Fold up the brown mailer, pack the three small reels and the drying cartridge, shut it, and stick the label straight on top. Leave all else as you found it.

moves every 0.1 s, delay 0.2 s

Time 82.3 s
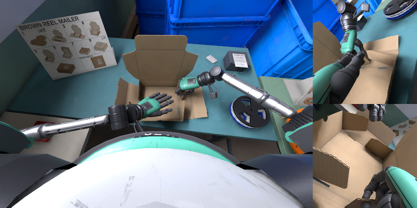C564 R536645338486599502401486508000t514536606i520550607m506545563r490543556l478542551e602572269 L498625300510599510426514434030t555396574i527357597m504347602r482355598l460377586e392573260 E500563

Lt503501501i499501501
Lt519519512i498509510m500507506r500502502
Lt521547530i496523520m500519515r502511510l502503503
Lt500576544i495532523m500532519r504521518l506509510
Lt458591540i496524515m500533516r504531520l508511511
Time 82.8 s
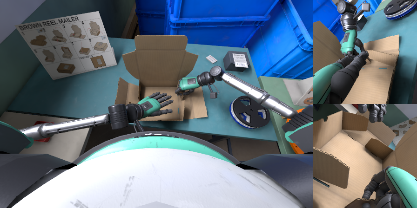C564 R536645338486599502401486508000t514536606i520550607m506545563r490543556l478542551e602572269 L498625300510599510426514434034t566405580i526361602m504350605r482357599l460377586e392573260 E500563

Lt445573522i498517508m500529509r503522513l509512511
Lt457544505i499508504r502516507
Lt481520497r501508502
Lt493508498l502505503
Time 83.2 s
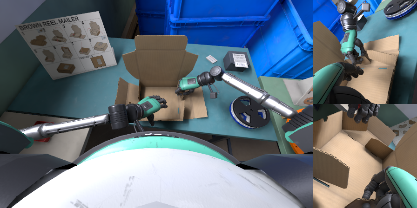C564 R536645338486599502401486508000t514536606i520550607m506545563r490543556l478542551e602572269 L498625300510599510426514434094t531500626i521391622m504389625r487387620l470390598e392573260 E500563

Lt493503499
Ll501503502
Ll500500501
L501502502t499494501i500505501m500502500r500503500l500501501
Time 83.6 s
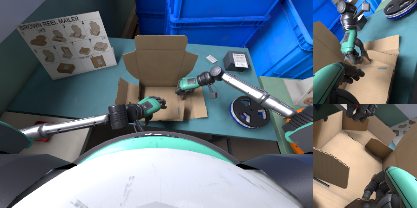C564 R536645338486599502401486508000t514536606i520550607m506545563r490543556l478542551e602572269 L498625300510599510426514434096t517512623i521394624m504394625r488393621l472396602e392573260 E500563

L501512499t500489501i500510501m500508500r500508500l500505503
L501524495t500484501i500515501m500513500r500513500l501509505
L501528496t500487500i500512500m499513500r500513500l500510505
L501524501t499488500i500511500m499513500r500513500l501510504
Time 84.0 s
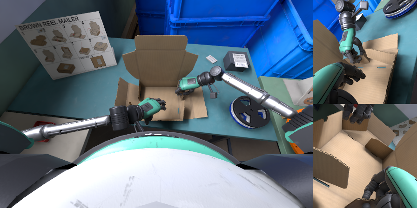C564 R536645338486599502401486508000t514536606i520550607m506545563r490543556l478542551e602572269 L498628300510599509426514434089t516504624i521402625m505398625r488399621l472399604e393573259 E500563

L500515511t499494500i500504500m500511500r500506500l500509503e503501505
L500506520t500495500i500505500m500505500r500506500l500503501
L499500526t500499500i500499500m500501500r500504500l500504500
L499499527t500493500i500503500r500506500l500505500
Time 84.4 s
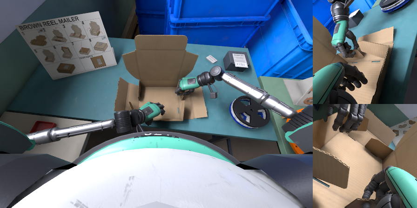C564 R536645338486599502401486508000t514536606i520550607m506545563r490543556l478542551e602572269 L498637301510599510426514434062t515491624i521414626m504414625r488412621l472411609e395576258 E500563

L499499519t500485499i500506500m500502500
L500498509500500499500t501476497i500511499m500505499
L498483498t500478497m500505500
L494465493t498507500i500496500m500501500r500498500l500498500
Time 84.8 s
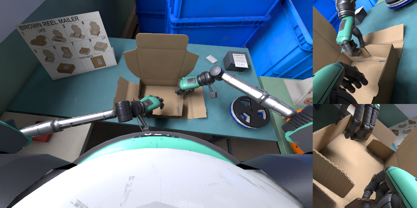C564 R536645339486599502401486508000t514536606i520550607m506545563r490543556l478542551e601572269 L498637309510599509426513434058t516489624i521417626m504414625r488418621l472416609e396575262 E500563

L479467497t497517501m500499501
L461482505t498520501
L450491509t500507500
L447493511t501500500
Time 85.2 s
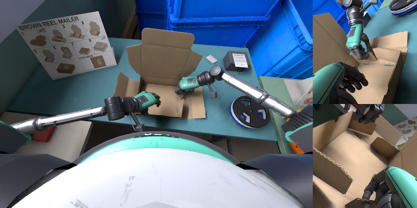C564 R536645339486599502401485508000t514536606i520550606m506545563r490543556l478542551e601572269 L491625308511599510427514434054t515487624i521418625m504418625r488417621l472415609e390569261 E500563

L448493512
L449493512
L449493512
L449493511
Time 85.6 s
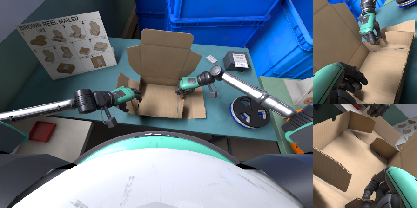C564 R537645339486599502401486508000t514536606i520550606m506545563r490543556l478542551e601572269 L469622312511599510426515434058t515490624i521417625m504417625r488416621l472415609e378551254 E500563

L450498510499499500500
L452507509
L462517508
L474525506500502501500
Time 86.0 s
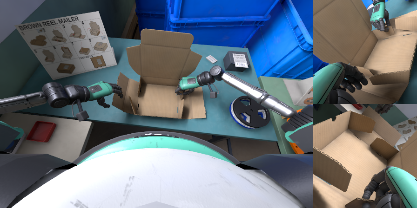C564 R536645339486599502401486508000t514536606i520550606m506545563r490543556l478542551e601572269 L447620316511599510427514433057t515489624i521417625m504417625r488416621l472415609e372535246 E500563

L492528505500504501500
L508528504500506500500
L519517505500509500500
L524502507500511500500
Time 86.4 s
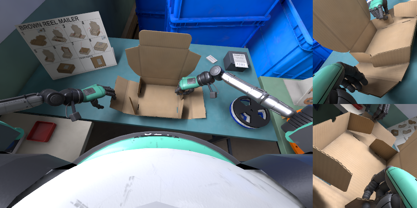C564 R536645339486599502401486508000t514536605i520550606m506545563r490543556l478542551e601572269 L439630319511599509424514436057t515489624i521417625m504417625r488416621l472415609e372536246 E500563

L524488510500514501500
L523481512500517500500
L524479513500518500500e507507519
L525482513499518500500
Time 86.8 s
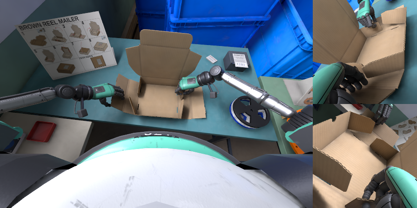C564 R536645339486599502401486508000t514536606i520550606m506545563r490543556l478542551e601572269 L448630322512599507414514451057t515489624i521417625m504417625r488416621l472415609e375543252 E500563

L526485514499518500500
L529488514500518500500
L530491513500517500500
L530495511500514499500
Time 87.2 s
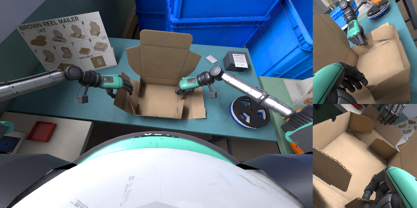C564 R536645339486599502401486508000t514536606i520550606m506545563r490543556l478542551e601572269 L459623327514599503404514476057t515490624i521417625m504417625r488416621l472415609e379548261 E500563

L529499508500508499500t499499500
L529503505500503501500
L528507502500500502500e514506517
L527511502500500503500
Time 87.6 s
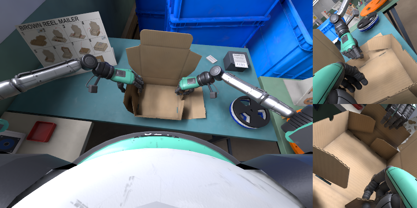C564 R536645339486599502401486508000t514536606i520550606m506545563r490543556l478542551e601572269 L472621331514599501401514493058t515490624i521417625m504417625r488416621l472415609e386554272 E500563

L523516502500500504500
L520521501500500505500
L514525501500500505500
L508528501500500504500t500496501
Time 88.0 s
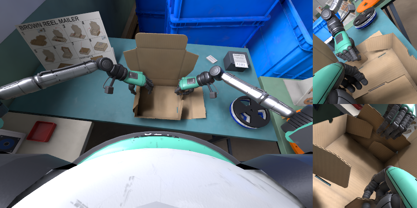C564 R536645339486599502401486508000t514537605i520550607m506545563r490543556l478542551e601572269 L481626331510599500401510493059t515491624i521417625m504417625r488416621l472415609e393557279 E500563

L503526499500500503500t500493501
L499525498499500500500t498489501
Lt498487501
Lt498484501
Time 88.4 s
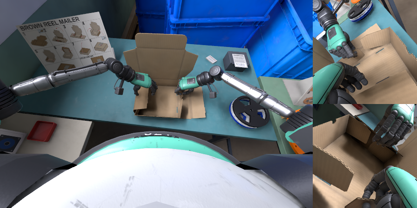C564 R536645340486599502401485508000t514537606i520551607m506545563r490543556l478542551e601573271 L485630333500600501400500492066t516498624i521417625m504417625r488416621l472415609e398559284 E500563

Lt498481501
Lt498478500
Lt499476500
Lt499474499
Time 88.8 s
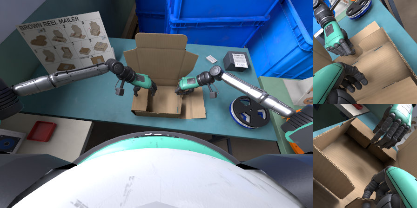C564 R536645339486599502401486508000t514537606i520550607m506545563r490543556l478542551e601572270 L485632332499600501400499492068t515500624i521417625m504417625r488416621l472415609e399560284 E500563

L500514498t499473499
Lt499471498
Lt499470498
Lt499469497
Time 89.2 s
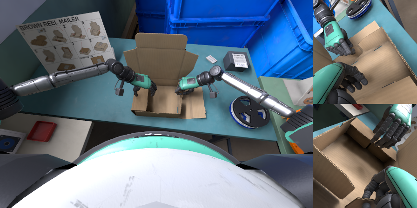C564 R536645339486599502401486508000t514537606i520550607m506545563r490543556l478542551e601572270 L484632332499600501400499492066t515498624i521417625m504417625r488416621l472415609e399560284 E500563

Lt499468497
L500514500499502494500t500467497
L492511507499505494500t500469496
L484506514499508494500
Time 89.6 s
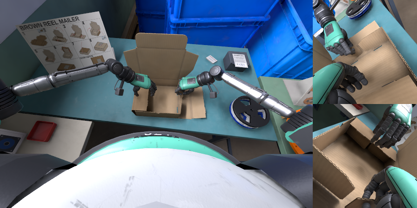C564 R537645339486599502401486508000t514537606i520550607m506545563r490543556l478542551e601572270 L484632332499600501400499492058t515490624i521417625m504417625r488416621l472415609e399560284 E500563

L479497518500509495500t499495499
L480493515500508496500t498506502
L487492509500504497500t498513504
L494496505500501498500t498517504
